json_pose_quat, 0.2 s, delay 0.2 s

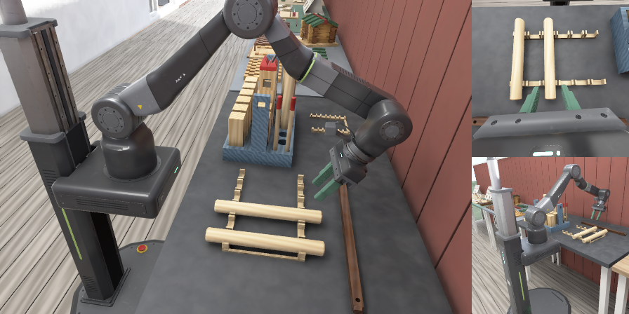R 592 -98 939, -50 2 -86, -5 100 5, 44. Base. Camera 479 -756 1454, -12 82 -56, 99 15 1
{"arm": {"position": [0.592, -0.098, 0.939], "rotation": [0.261, 0.031, -0.965, -0.017], "gripper": 0.044}, "base": [0.000, 0.000, 0.000]}

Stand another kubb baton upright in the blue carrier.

{"arm": {"position": [0.591, -0.098, 0.900], "rotation": [0.292, 0.000, -0.956, 0.002], "gripper": 0.046}}
